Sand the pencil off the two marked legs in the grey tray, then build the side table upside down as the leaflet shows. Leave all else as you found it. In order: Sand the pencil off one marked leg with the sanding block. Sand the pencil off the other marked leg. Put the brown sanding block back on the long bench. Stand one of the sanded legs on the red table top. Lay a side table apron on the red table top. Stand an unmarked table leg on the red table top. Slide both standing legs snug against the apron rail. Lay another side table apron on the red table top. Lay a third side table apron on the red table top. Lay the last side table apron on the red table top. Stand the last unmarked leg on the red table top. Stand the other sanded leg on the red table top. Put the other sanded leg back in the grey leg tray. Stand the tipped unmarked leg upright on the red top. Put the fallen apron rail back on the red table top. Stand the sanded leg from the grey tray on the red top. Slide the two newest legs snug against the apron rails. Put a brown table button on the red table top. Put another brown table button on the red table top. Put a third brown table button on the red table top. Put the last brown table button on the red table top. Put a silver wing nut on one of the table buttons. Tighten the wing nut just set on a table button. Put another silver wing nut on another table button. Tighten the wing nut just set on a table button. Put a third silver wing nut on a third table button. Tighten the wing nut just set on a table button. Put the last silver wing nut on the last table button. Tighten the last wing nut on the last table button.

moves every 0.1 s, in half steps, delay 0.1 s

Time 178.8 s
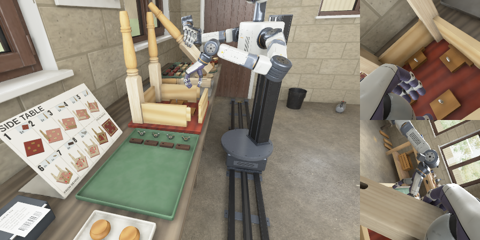C528 R515540573466582454542470415054t516512625i521581626m504581626r487581622l472580610e537543685 L521582506507600500594493468032t515477624i521430625m504430625r488429621l472427609e616556476

R501494476495494511500e496504480
R501496494e499504493
hold
hold
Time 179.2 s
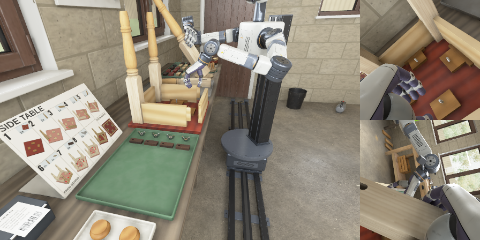C528 R514539566460577450550472418054t516512625i521581626m504581626r487581622l472580610e536544680 L521582506507600500594494468032t515477624i521430625m504430625r488429621l472427609e615556476

hold
hold
hold
hold
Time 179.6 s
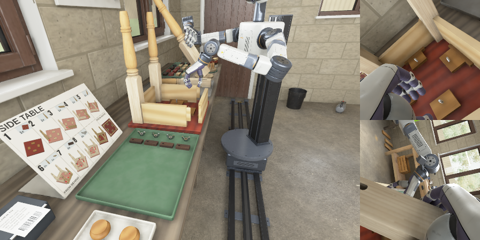C528 R514539566460577450549472418054t516512625i521581625m504581626r487581622l472580610e536544680 L521582506507600500594493468032t515477624i521430625m504430625r488429621l472427609e615556476

hold
B501503503
B505512512
R503498499 B512524524
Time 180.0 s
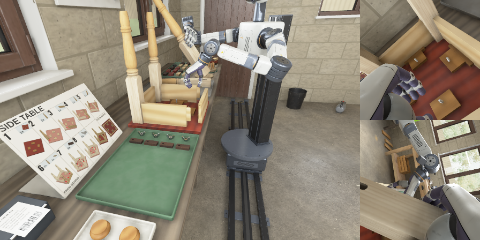C528 R514539566461577449550471418054t516512625i521581625m504581626r487581622l472580610e536544680 L521582506507600500594493468032t515477624i521430625m504430625r488429621l472427609e616556475

R502498492502500501500 B519535536
L499506488503500499500 B524545546
B529550553
B533553557
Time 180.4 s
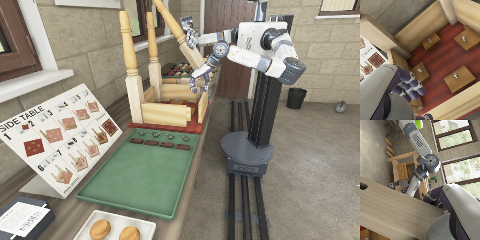C528 R515539539465577446557472423054t516512625i521581625m504581626r487581622l472580610e526544654 L528582480507600501597493477032t515477624i521430625m504430625r488429621l472427609e625556458

Rt498535491 B535552557
B536548554
B534541549
B529533541
